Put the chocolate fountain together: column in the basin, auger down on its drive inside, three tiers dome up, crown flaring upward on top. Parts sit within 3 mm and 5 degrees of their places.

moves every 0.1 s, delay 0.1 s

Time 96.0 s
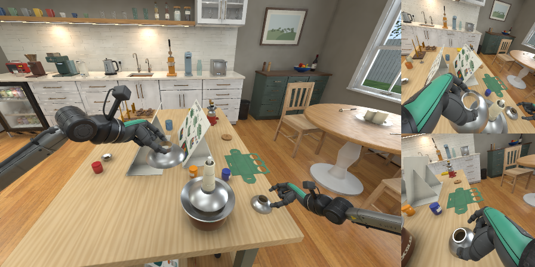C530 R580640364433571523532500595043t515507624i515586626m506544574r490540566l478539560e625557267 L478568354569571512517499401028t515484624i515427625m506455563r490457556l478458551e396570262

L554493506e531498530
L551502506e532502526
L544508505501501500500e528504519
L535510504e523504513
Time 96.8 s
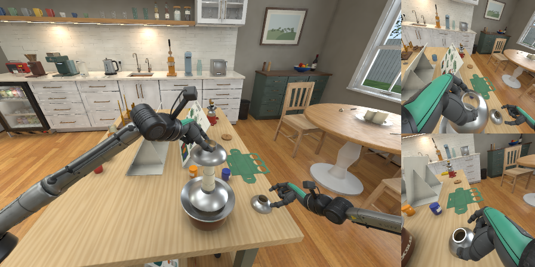C530 R580640364433571523532500595043t515507624i515586626m506544574r490540566l478539560e625557266 L509571358569571510515500401028t515484624i515427625m506455563r490457556l478458551e417570279

hold
hold
hold
L500513501499500499500
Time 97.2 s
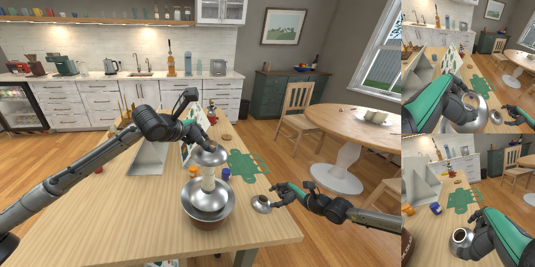C530 R580640364433571523532500595043t515507624i515586626m506544574r490540566l478539560e625557266 L510571358569571511515500401028t515484624i515427625m506455563r490457556l478458551e417570279

L501528501
L501537501499500500500
L501537500
L500533499
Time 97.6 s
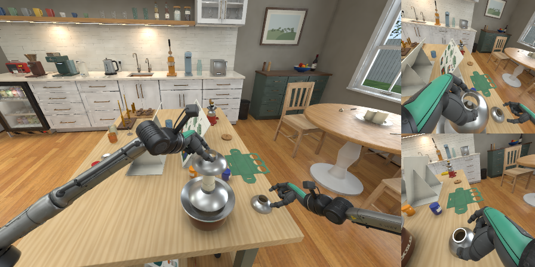C530 R580640364433571523532500595043t515507624i515586626m506544574r490540566l478539560e625557266 L510582359570571510515499401028t515484624i515427625m506455563r490457556l478458551e418575277

L500527499e498509493
L500518500
L499512500
L499506499
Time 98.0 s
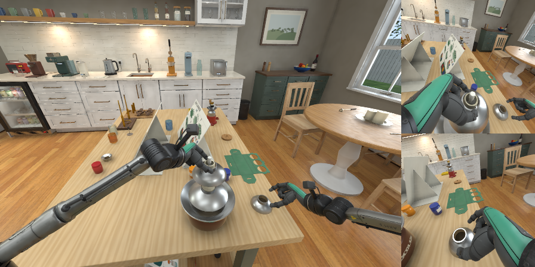C530 R580640364433571523532500595043t515507624i515586626m506544574r490540566l478539560e625557267 L510593359570571510515499401028t515484624i515427625m506455563r490457556l478458551e417579274

hold
hold
L500499500
hold
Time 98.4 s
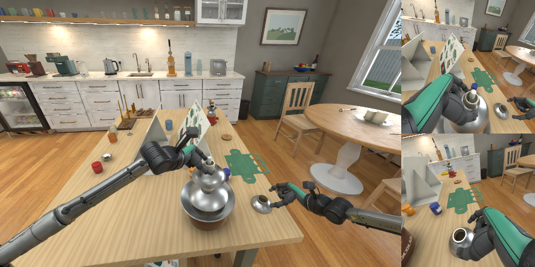C530 R580640364433571523532500595043t515507624i515586626m506544574r490540566l478539560e625557267 L510594358570571510515499401028t515484624i515427625m506455563r490457556l478458551e417580274

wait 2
L500502500
L500504500
L500504500499500499500
L500502500
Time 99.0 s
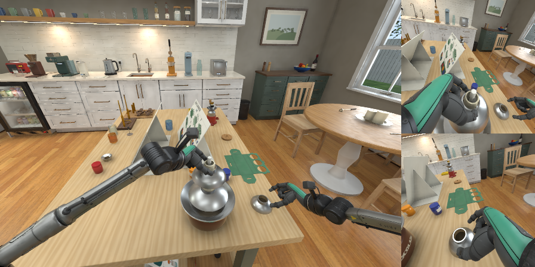C530 R580640364433571523532500595043t515507624i515586626m506544574r490540566l478539560e625557267 L510595359570571510515499401028t515484624i515427625m506455563r490457556l478458551e417580274

L500501500500500500500
L500502500
L500503499t503478496
L500505499
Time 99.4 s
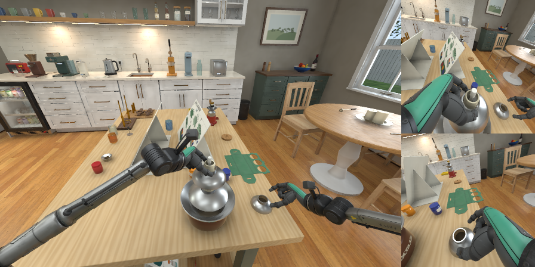C530 R580640364433571523532500595043t515507624i515586626m506544574r490540566l478539560e625557267 L510596359570571509515498401028t515484624i515427625m506455563r490457556l478458551e418581273

L500505500
L500506500
L500506500
L500506499
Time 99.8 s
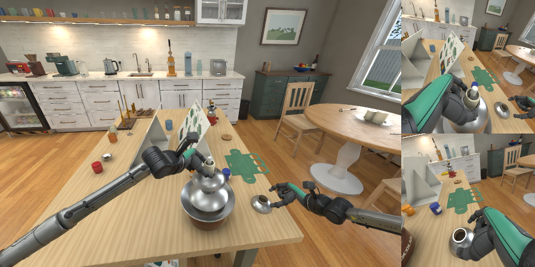C530 R580640364433571523532500595043t515507624i515586626m506544574r490540566l478539560e625557267 L510598359570571509515498401028t515484624i515427625m506455563r490457556l478458551e418582273

L500505499
L500505500
L500505500
L500505500
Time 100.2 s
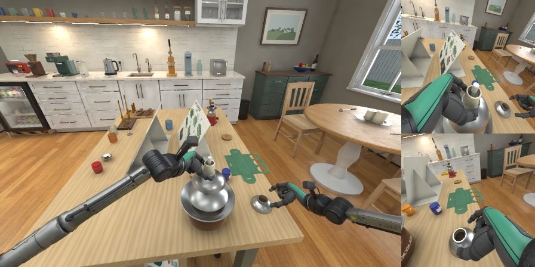C530 R580640364433571523532500595043t515507624i515586626m506544574r490540566l478539560e625557267 L510601359570571509515498401028t515484624i515427625m506455563r490457556l478458551e418583272

L500505499
L500506499
L500506500
L500506500
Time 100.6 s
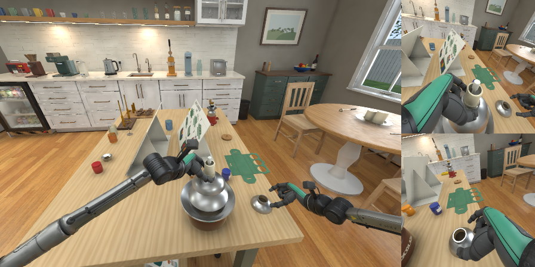C530 R580640364433571523532500595043t515507624i515586626m506544574r490540566l478539560e625557266 L510603358570571509515498401028t515484624i515427625m506455563r490457556l478458551e418584271

L500505500
L500505500
L500505500
hold
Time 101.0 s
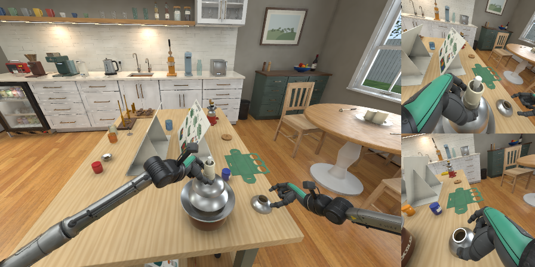C530 R580640364433571523532500595043t515507624i515586626m506544574r490540566l478539560e625557267 L510606359570571509515498401028t515484624i515427625m506455563r490457556l478458551e418585271

hold
hold
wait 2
R493508504t500504500i500496500
R486517507t500505500l501500499
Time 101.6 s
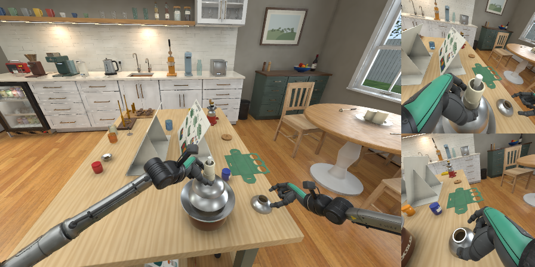C530 R580640364433571523532500595043t515507624i515586626m506544574r490540566l478539560e625557267 L510607359570571509515498401028t515484624i515427625m506455563r490457556l478458551e419585271

R485519506t500502500i500499500l501500500 L500500500
R490514505t500504500i500496500
R496507503t500510499i500489499m500500498r500501498l500501498
Rt500502500i500497500m499500500r500501500l500501500
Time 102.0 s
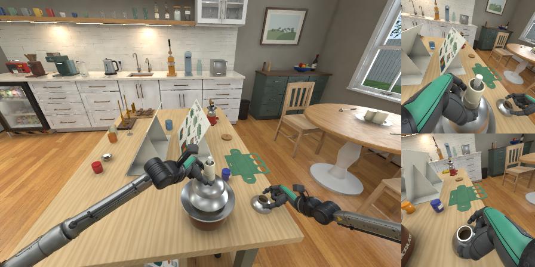C530 R575647366433570522532500595037t515511624i515583626m506544574r490540566l479539560e622564269 L510607359570571509515498401028t515484624i515427625m506455563r490457556l478458551e419585271

Rt500497500i500504500m500500501r500500501
Rl500500501
hold
Rt500504500i500497500 Lt501484497i502516496
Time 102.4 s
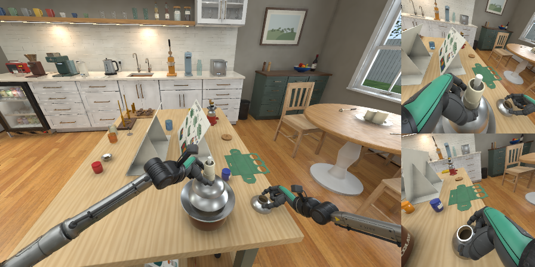C530 R575647367433571523532500595035t515512624i515582625m506544574r490540566l479540559e622565269 L510607359570571509515498401028t515484624i515427625m506455563r490457556l478458551e419585271

Rt500506500i500495500 Lt500494499i500506499
Rt500506500i500495500 Lt500501500i500499500
Rt500504500i500495500 Lt500501500i500499500
Rt500503500i500495500 Lt500501500i500498500
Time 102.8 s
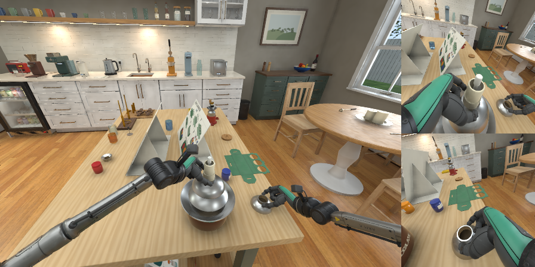C530 R575647367433571523532500595028t515517624i515577625m506544574r490540566l479539559e622565269 L510607359570571509515498401031t515486624i515425625m506455563r490457556l478458551e419585271

Rt500503500i500495500 Lt500502500i500498500
Rt500504500i500498500 Lt500505500i500493500m500500502r500501501l500501501
Ri500496499r500500499 Lt500510500i500489500m500501506r501503503
Rt501510498i501489498m500500497r500500497l500500498 Lt500508500i500489500r500502506l501502505
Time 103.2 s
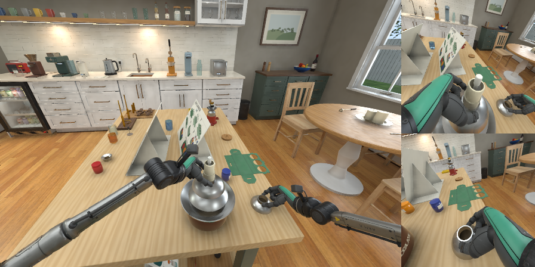C530 R575647367433571523532500595025t515519624i515574626m506544574r490540566l479539559e622565269 L510607359570571509515498401037t515490624i515420626m506455564r490458556l478459551e419585271

Rt501517496i502482496 Lt500504500m500500506l501501504
Rt501518496i502482496m500500497r500500497l501500497 Lm500500506r500500503l501502504
Rt501519496i502481496m500500497r500500497 Lr500500502l500500504
R499497500m500500497r500500497l501501498 Lm500500503r500500502
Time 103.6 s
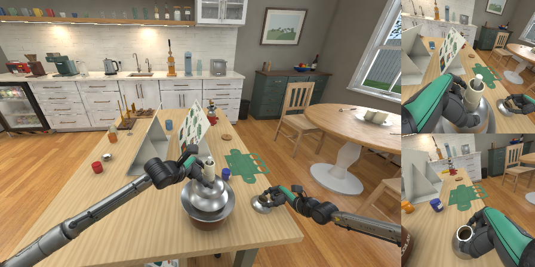C530 R575647367433571523532500595023t515521624i515572625m506544571r490540563l479539557e622565269 L510607359570571509515498401047t515496624i515411625m506456572r490460562l479461556e419585271

R499487500m500500497r500500497l500500498e504504489 Lr500500502l500500502
R499475500m500500497r500500497l500500498e507501482 Lr500500502l501500501
R499466499e508493485 Lr500500502
R493455502500498500500m500500497r500501497l500501498e508483492
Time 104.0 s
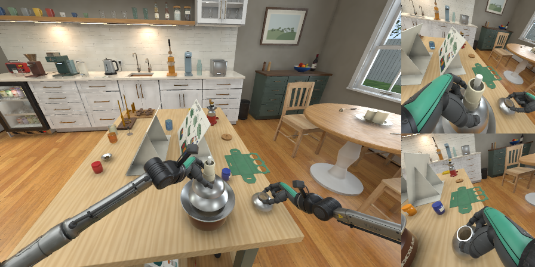C530 R575641367433571523532500595023t515520624i515572625m506544567r490540559l479540554e623566265 L510607359570571509515498401047t515496624i515411625m506456574r490460565l479461559e419585271

R487448504500496501500 L499499499
R481445505500496501500m500500497l500501498 L497498499
R477446505500496500500m500501498r499501499 L493493499
R475448504500496500500 L484484498
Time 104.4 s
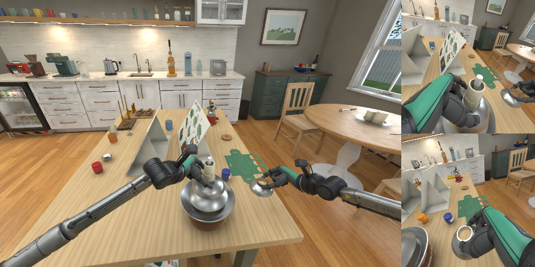C530 R569620369432571520528500596023t515520624i515572625m506544564r490541557l478541552e626558263 L509606358570571509515498401047t515496624i515411625m506456574r490460566l479461559e418585270

R474448504500496500500 L475477497e478487496
R472448503500495500500r500502499l500501499 L465474496500500503500
R470449503500495500500 L458477495499500506500
R469450502500495501500 L454482494499501508500
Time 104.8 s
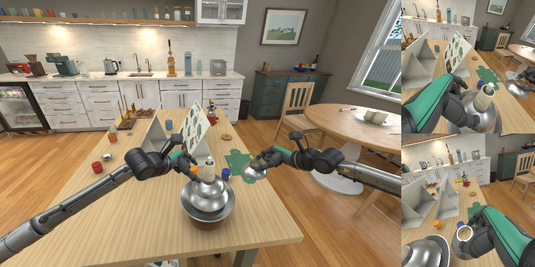C530 R558598370431571515522500598023t515520624i515572625m506545563r490543556l478542551e626555264 L497597357568573510516499401047t515495625i515411625m506456574r490460566l479461559e410580269

R468452501500495500500 L453488494499501510500
R465453498500494500500 L454491496499501510500
R463456496500494500500 L458494497499501510500
R459461492500494500500 L464496499499500508500e484485491
